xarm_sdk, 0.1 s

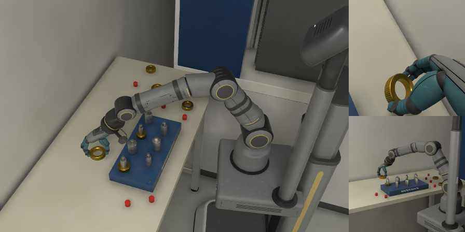R 601 148 80, 1 0 -100, 98 20 1, 47, tips 13 8 105, 20 67 105, 5 67 105. Base. Camera 254 1010 1118, 7 -72 -69, -99 -12 2
arm.set_servo_cartesian([601.0, 147.9, 80.3, 179.5, 0.1, 101.6])
arm.set_gripper_position(491)
arm.move_thumb(13.1, 7.9, 104.6)
arm.move_index(19.8, 67.0, 105.2)
arm.move_middle(5.4, 67.3, 105.4)
base.move(0.0, 0.0, 0.0)

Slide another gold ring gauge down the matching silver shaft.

arm.set_servo_cartesian([549.1, 122.3, 116.9, 179.9, -0.1, 102.1])
arm.set_gripper_position(333)
arm.move_thumb(13.9, 23.4, 102.8)
arm.move_index(18.9, 59.4, 104.4)
arm.move_middle(5.4, 59.7, 103.2)
